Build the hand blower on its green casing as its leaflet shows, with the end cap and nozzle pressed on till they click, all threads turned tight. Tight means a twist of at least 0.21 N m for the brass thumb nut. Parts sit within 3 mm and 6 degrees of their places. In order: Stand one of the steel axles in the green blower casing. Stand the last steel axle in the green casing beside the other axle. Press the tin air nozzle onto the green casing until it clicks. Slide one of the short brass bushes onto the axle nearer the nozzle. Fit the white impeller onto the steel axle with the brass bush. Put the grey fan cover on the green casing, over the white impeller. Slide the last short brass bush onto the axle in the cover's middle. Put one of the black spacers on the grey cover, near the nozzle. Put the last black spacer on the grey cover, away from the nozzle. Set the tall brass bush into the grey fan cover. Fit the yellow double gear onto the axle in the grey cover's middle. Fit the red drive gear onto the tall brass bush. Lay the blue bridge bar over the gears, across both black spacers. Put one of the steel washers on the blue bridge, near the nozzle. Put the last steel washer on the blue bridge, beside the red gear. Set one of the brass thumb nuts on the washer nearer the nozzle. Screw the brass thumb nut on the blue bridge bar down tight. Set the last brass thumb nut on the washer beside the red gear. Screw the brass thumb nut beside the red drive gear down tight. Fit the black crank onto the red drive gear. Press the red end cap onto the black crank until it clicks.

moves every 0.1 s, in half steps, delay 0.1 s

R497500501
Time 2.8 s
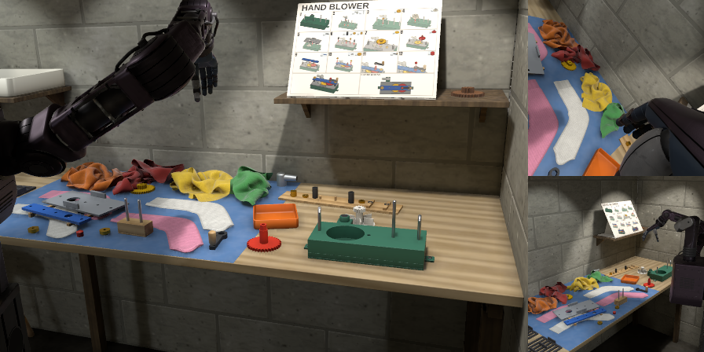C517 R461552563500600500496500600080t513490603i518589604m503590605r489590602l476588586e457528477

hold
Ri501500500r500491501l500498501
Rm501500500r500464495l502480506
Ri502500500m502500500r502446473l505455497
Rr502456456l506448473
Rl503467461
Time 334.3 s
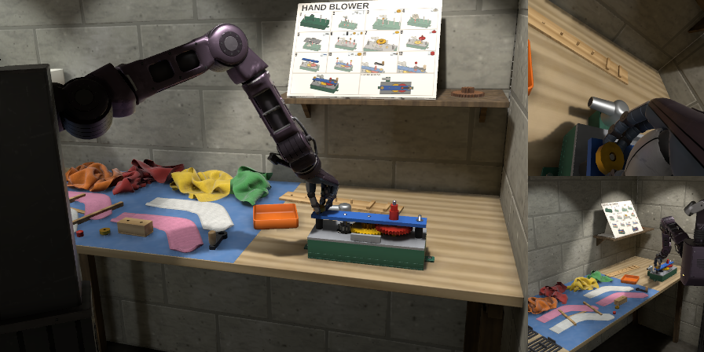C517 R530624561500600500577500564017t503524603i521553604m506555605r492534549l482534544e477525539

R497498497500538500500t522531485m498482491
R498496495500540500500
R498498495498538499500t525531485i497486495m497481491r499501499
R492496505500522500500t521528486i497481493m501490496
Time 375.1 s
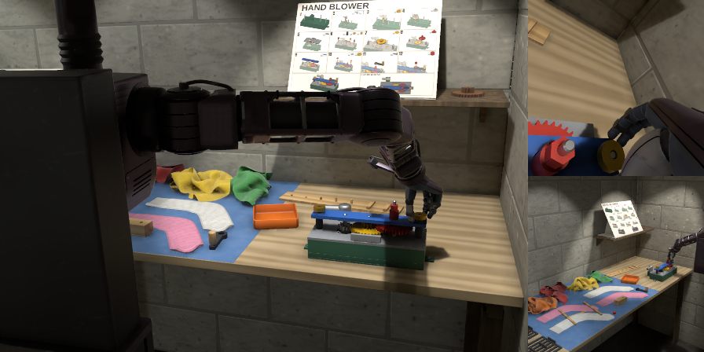C517 R587624542500600499578501562040t512513604i520566605m505566605r492534555l482533548e545551472

R500496500503484499500i500495500m500495500
R498498499500502500500t500504500i500495500m500495500
R496498501500504500500i500495500m500495500
R496498501500504500500t500504500i500495500m500495500
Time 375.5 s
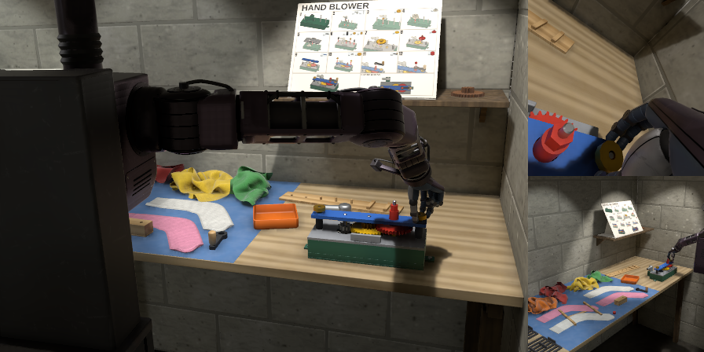C517 R587624542500600500570500572028t513519604i520559605m505559605r492534556l483532550e545551470

R498498499500506500500t500504500i499495500m500498500
R496498499500506500500t500499500i499499500m500499500
R496500499500506500500t501512497i499494498m500494497r500500499l500501499
R497500497500516500500t503524492i498488496m499487495r500500497l500500498
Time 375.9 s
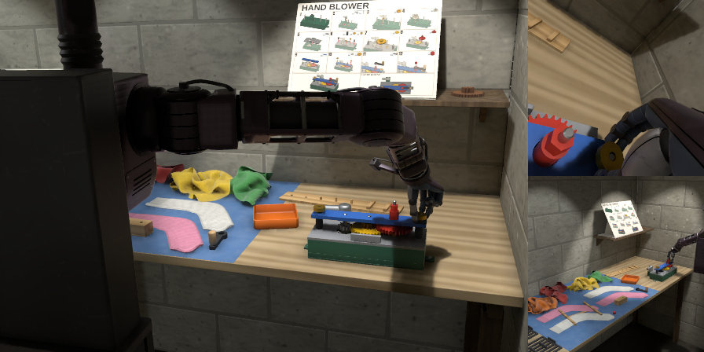C517 R587624542500600500572500570025t512520605i520557606m505558606r492534556l483532550e545551470

R497498497500530500500t504534485i498482493m499483492
R497498497500536500500t504532486l500500498
R498498499500536500500t505530487i497483494m500484493r500500498l501500498
R499498497500538500500t504522492i497487496m500488495r500500498
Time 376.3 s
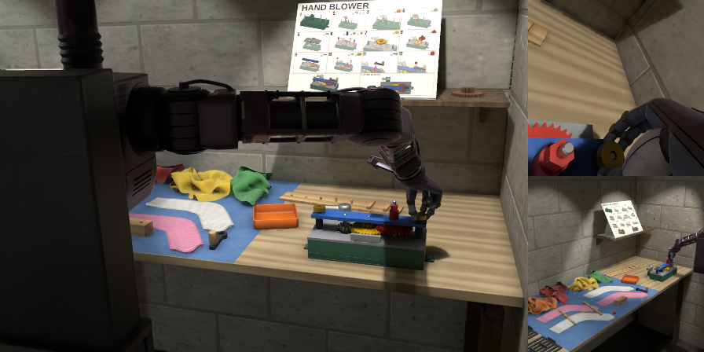C517 R587624542500600500585500552020t511523604i522555605m505556605r492534553l482533548e545551472

R499498497500538500500t505524491m500487495r500500498l501500498
R497498497498536499500t506528489i497484495m499486494r499500498l500500498
R497498497498536499500t507531487i497483494m499484494r499500498l500500498
R497498497500538500500t508532485i496481493m500484493r500500498l500500498
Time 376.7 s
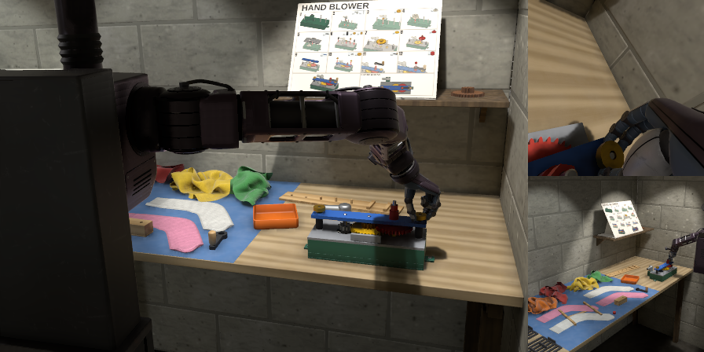C517 R587624542500600500596500527020t510523604i521556605m505555605r492534551l483533546e544551476

R496498499500538500500r500501498e493498531
R496498499500536500500r500501498l500501499
R496498499500536500500
R496498499498538499500
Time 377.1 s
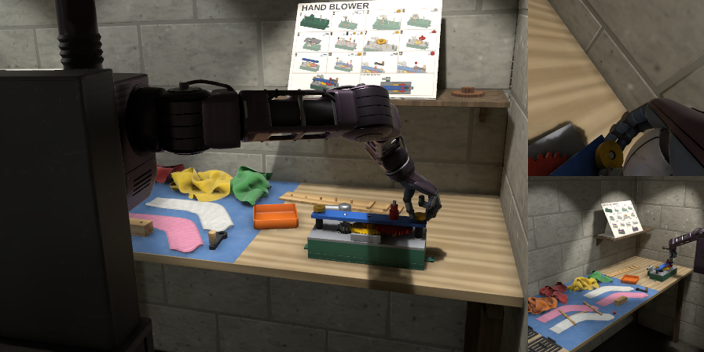C517 R587624542500600501600500499019t509523604i521555605m507555605r492535548l482533544e543551482

R496498499498538499500
R496498499500536500500t511532485r500501499l500501499
R496498499500536500500
R496498499500524500500t514532485m497483492
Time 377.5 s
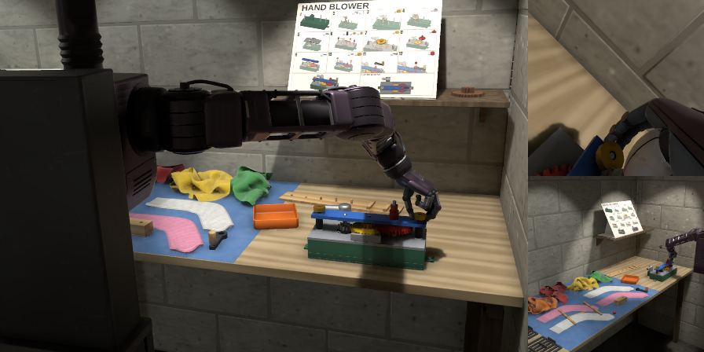C517 R587624542500600500596500472019t507524603i521555605m507556605r492535548l482534543e540553489

hold
hold
R497498497500498500500t509519494i498490497m500491497
R498498499500494500500t501502500i500499500m501499500
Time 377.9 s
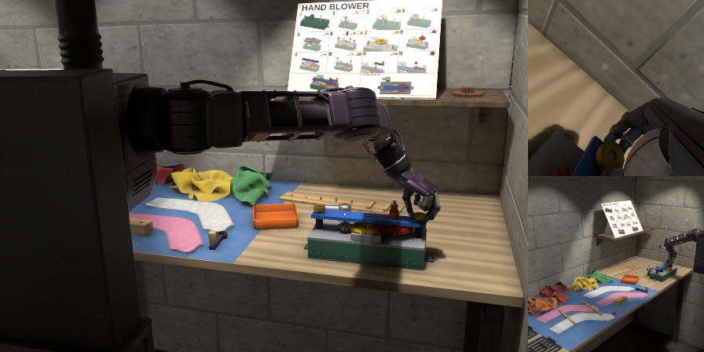C517 R587624542500600500594500466018t507524603i521555605m503555604r492536547l482535543e539554492

R498498499500492500500t500498500i500502500m501503500
R498498499500492500500t500496500i500504500m501505500
R498498499500492500500t501491500i500509500m501509500r500500501l500500501
R498498499500490500500t504489500i499510500m501510500r500500503l500499503
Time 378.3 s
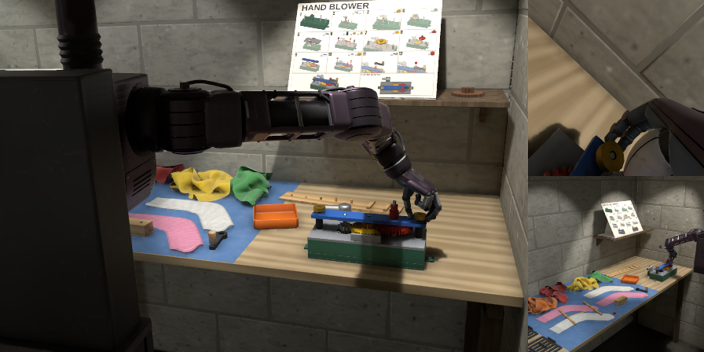C517 R587624542500600500596500472026t507520604i521558605m505559605r492536547l482535543e540553490

R498498499500482500500t504493500i499506500m501505500r500499503
R498498499501472498500t504498501r500499505l500499504
R499496497501450498500e515488459
R499496497500426500500l500500503
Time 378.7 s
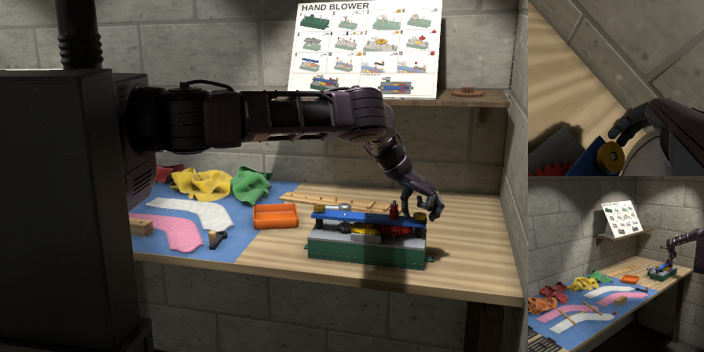C517 R587624542500600500599499489041t511512604i520566605m506566605r492534552l482533547e541553487

R496498499501416503500r500500502
R496498499502414501500
R496498499500416500500r500500502
R498498499500420500500t501505500i500495500m500496500r500499501l501499501
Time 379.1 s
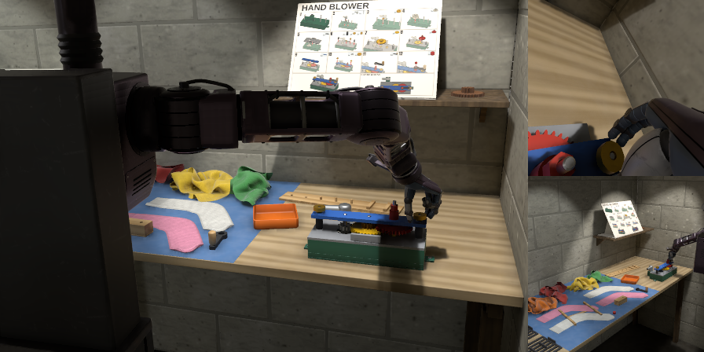C517 R587624542500600500587500549040t512513605i520566605m506565605r492534554l482534549e544551474

R500498500503448499500t501506500
R500498500503484499500i500495500m500495500
R498498499500502500500t500505500i500495500m500496500
R496498501500504500500t500505500i500495500m500496500
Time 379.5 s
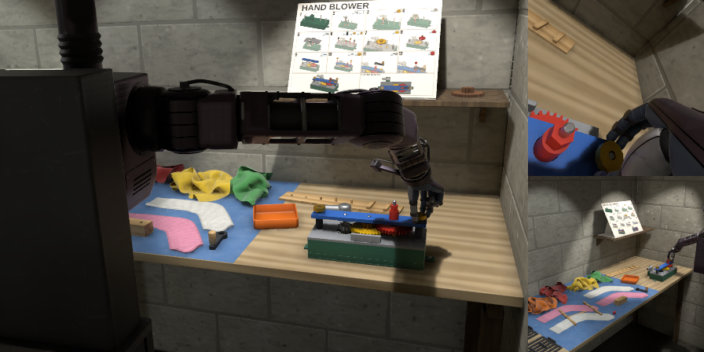C517 R587624542501600500569500573031t513518605i520561605m506562605r492533555l482533550e545552470

R496498501502506501500t500505500i500495500m500496500
R498498499t500501500m500496500
R498498499500504500500t501507498m499498499
R496500499498506499500t502520493i499491497m499492497r500501498l500501499
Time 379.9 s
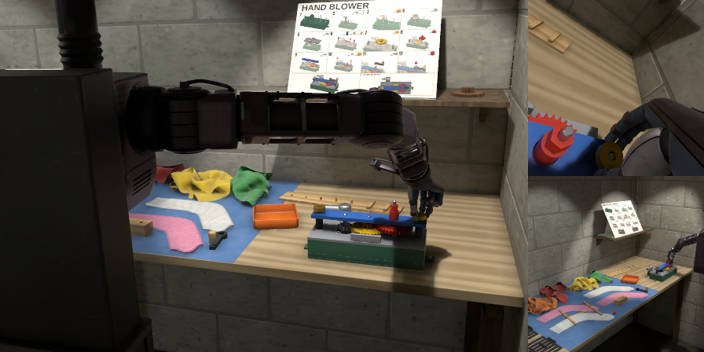C517 R587624542500600501571500570025t512520605i520557606m506558605r492533555l482533550e545552470

R496500499500518500500t504532486i498485494m499487494r500500497l500500498e500492511
R498498499500530500500t504534485i497482494m499485494
R497498501500536500500t505533485i497481494r500500498l501500498
R500496500500538500500i497482494r500500498l501500498
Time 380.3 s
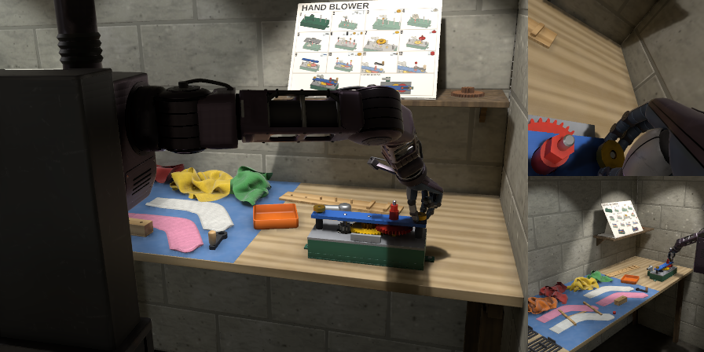C517 R587624542500600500581500558020t510524604i520556605m504556604r492534553l482533548e545550471

R499496497500538500500t509533485r500500498
R499498497500538500500r500500498l500500498
R499498496500538500500
R499498496498538499500t514533485m500485494r500500498l500500498
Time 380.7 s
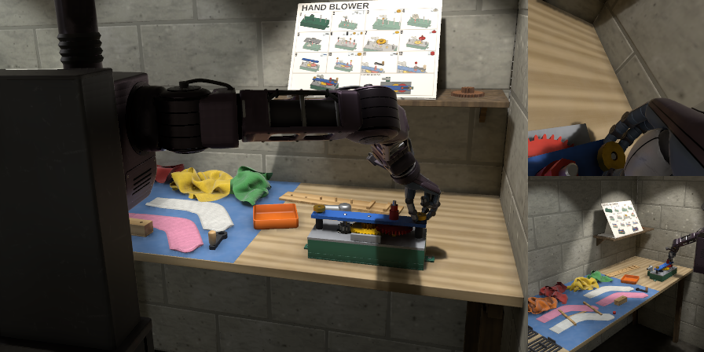C517 R587624543500600501594500533018t505524603i521554605m504556605r492534550l483533546e544551475

R498498495498538499500
R498496495500538500500t517533484m500485493r500501498l500501499
R498498495500538500500
R498498495498538499500
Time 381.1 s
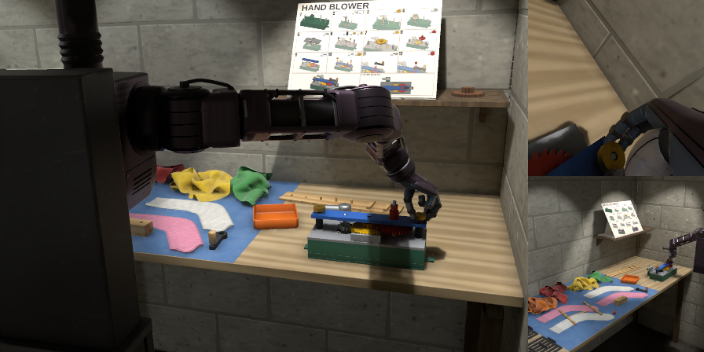C517 R587624543500600501600500506018t504524603i521554605m504556605r492534548l482533544e543551480

R497496497498538499500t518533484i496484493r499501499l500501499
R498498499500538500500
R498498499500538500500e486502538
R497496497500536500500
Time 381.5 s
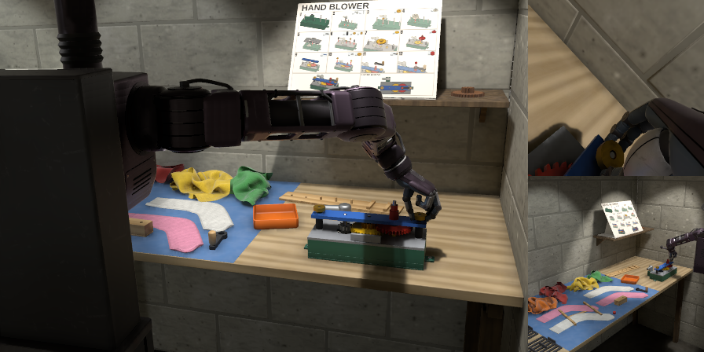C517 R587624542500600500598500479019t508524604i520556605m504556604r491535547l482535543e541553487

R496496499500524500500
R496498499500510500500
Rt516533483i497481493r500501500
hold
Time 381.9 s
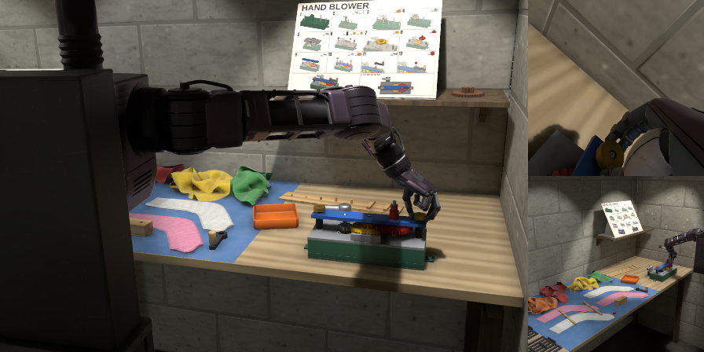C517 R587624542500600501594500466019t508524604i520556605m504556604r491535547l482535543e539553492

Rt513528489i498484495m500488496
R499496497500498500500t506511497i499494498m500495498
R500496500500494500500t500499500i500501500m500501500r500499500
R500498500500494500500t500497500i499503500m500503500
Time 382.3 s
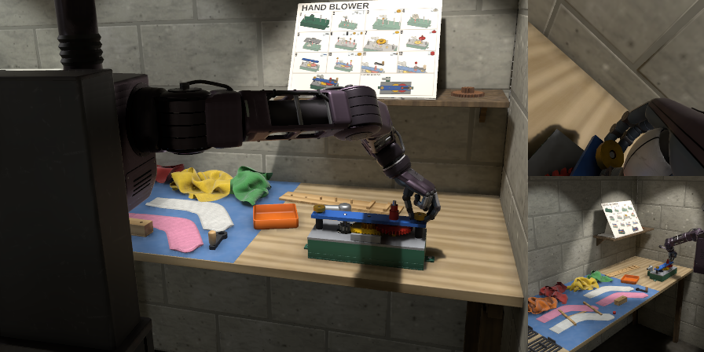C517 R587624542500600500595500467020t508523604i521556605m504556605r491536547l482535543e539553491

R498498499500492500500t501496500i500505500m500505500
R498498499500492500500t503489500i500511500m500511500r500500503l500499502
R498498499500490500500t505489500i500507500m501506500r500499503l500499504
R498498499500484500500t504494500
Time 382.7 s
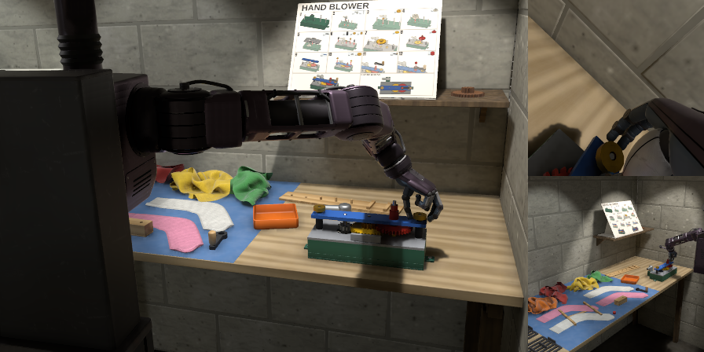C517 R587624542500600500596500473036t509515604i520564605m504564605r492535549l482534544e540553490

R497498497500474500500m501500500r500499505
R496498499500452500500t501501500l500500501
R498498499500428500500l500500501
R499498497500416500500l500500501e516490438
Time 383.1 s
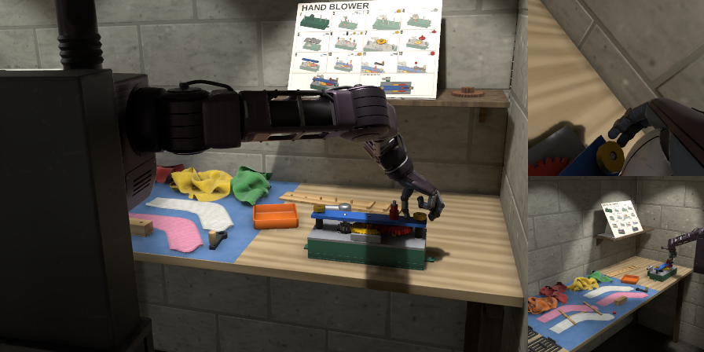C517 R587624542500600500600500502041t512512604i520566605m505565605r492533554l482534547e542552484

R499498497503414499500t500501500r500500501l500500501
R496498499502416501500l500500501
R496498499500418500500t500504500i500497500m500497500l501499502
R500496500502446501500t500505500i500495500m500496500
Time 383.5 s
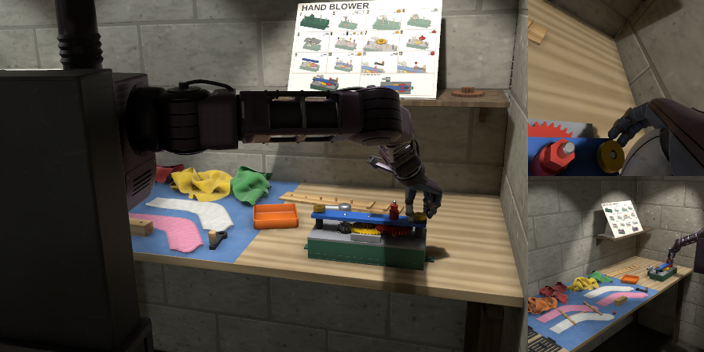C517 R587624542500600499579501561040t512513604i520566605m505565605r492533555l481534548e545551472

R500496500503482499500
R497498501500500500500t500504500i500495500m500496500
R496498501500504500500t500503500i500496500m500496500
R498498499500506500500t500503500i500496500m500496500
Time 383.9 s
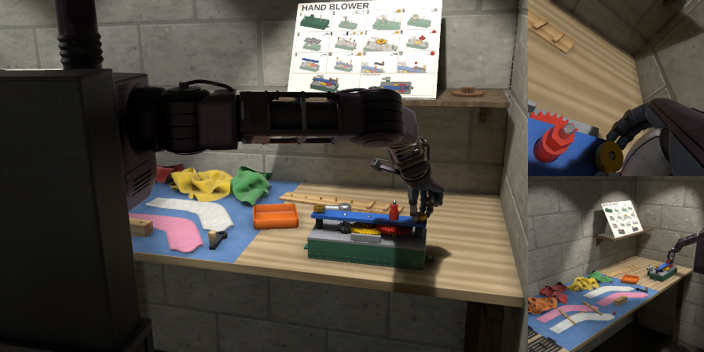C517 R587624542500600500569500572030t512518604i520560605m505560605r492533555l482533550e545551470

R498500499500506500500t500503500i500496500m500496500
R498500499500504500500t500503500i500496500m500496500
R496498499500506500500t500499500i500501500m500496500
R496498499500516500500t501509498i499496499m500497499
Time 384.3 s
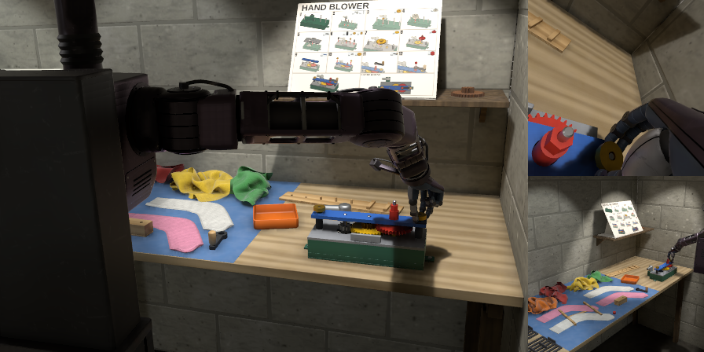C517 R587624542500600500572500569024t512520604i520557605m505557605r492533555l482533550e545551470

R496500499500528500500t502522493i498489496m500491496r500500498l500500498
R496500499500534500500t503527490i498485495m499488494
R498498499500538500500t504522493i499488497m499490496r500500497l501500498
R498498499501538498500t506524491i498486496m499488495l501500498
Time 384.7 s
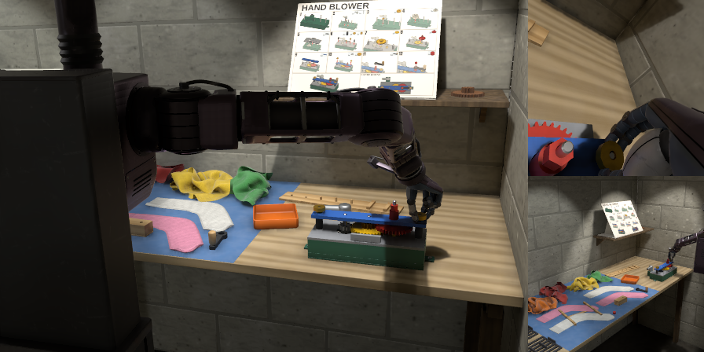C517 R587624542500600500585500553020t509523603i520556605m505556604r492533554l482533548e545551472

R497498497501538498500t508528489i498485495m500486494r500500498e497494520
R497498497500538500500t510531487i497484494m500485493r500500498l500500498
R497498497500536500500t512531487m499484493r500500498l500500498
R497498497500538500500t514531486m498483492r500500498
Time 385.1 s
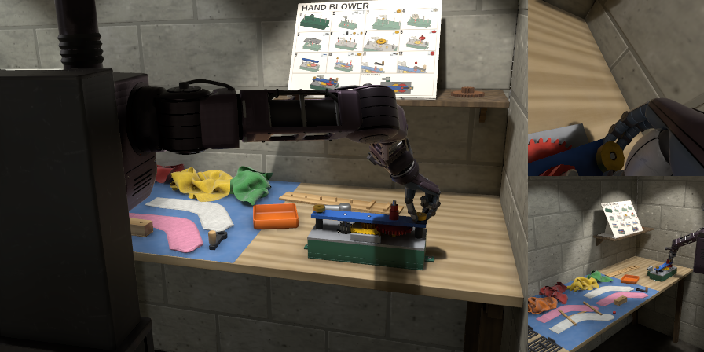C517 R587624542500600501595500531019t505523603i521554605m506556605r492533551l483533546e544551476

R497498497498538499500t516531486r500500498l500501498
R498498495497538501500
R498498495499540502500t519531486i496485494m499482492r500501498
R496498494500540500500
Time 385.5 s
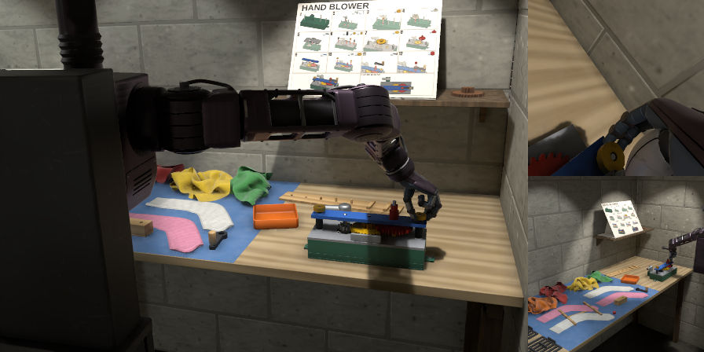C517 R587624543500600500600500501018t503524603i521554605m505557605r492533549l482534544e543551482

R496498494500538500500t520531485l500501499
R495498496498526499500t521532485i496484494r500501499
R495498496498514499500
Rt523532485m498481491
